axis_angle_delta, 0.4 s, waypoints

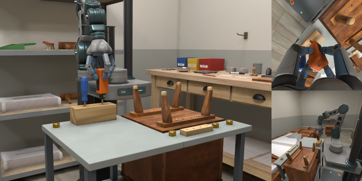R 329 -217 195, 18 0 -98, 98 1 18, 36, tips 0 -27 156, 28 0 157, 0 28 157, -26 0 157. Base. Camera 1450 -780 321, -82 55 -15, 55 83 0

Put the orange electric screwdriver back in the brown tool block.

position: 0.0 0.0 0.0; gripper: 3.8; thumb: 0.0 -0.2 0.0; index: 0.2 0.0 0.0; middle: 0.0 0.2 0.0; ring: -0.2 0.0 0.0
base: 0.0 0.0 0.0
